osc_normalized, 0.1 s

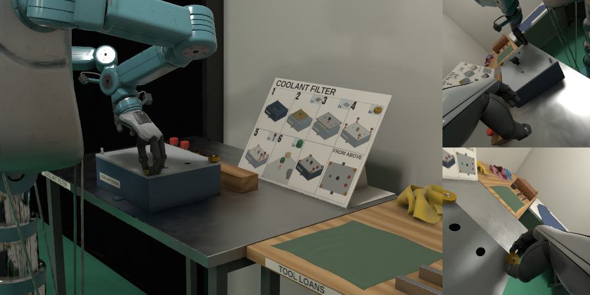R 304 -116 106, 0 0 -100, 4 -100 0, 21, tips 15 30 124, 24 65 125, 6 66 125. L 439 228 123, 0 0 -100, -16 99 0, 50, tips 15 -14 124, 22 -79 125, 4 -79 125. Base. Camera -445 -1349 511, 60 76 -24, 79 -62 0

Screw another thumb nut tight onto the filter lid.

[0.001, -0.003, 0.000, -0.001, 0.000, -0.116, 0.87, 0.007, 0.016, -0.009, 0.000, 0.000, 0.000, 0.000, 0.000, 0.000, 0.000, 0.000, 0.000, 0.000, 0.000, 0.000, -0.05, 0.000, 0.000, 0.000, 0.000, 0.000, 0.000, 0.000, 0.000, 0.000, 0.000, 0.000, 0.000]
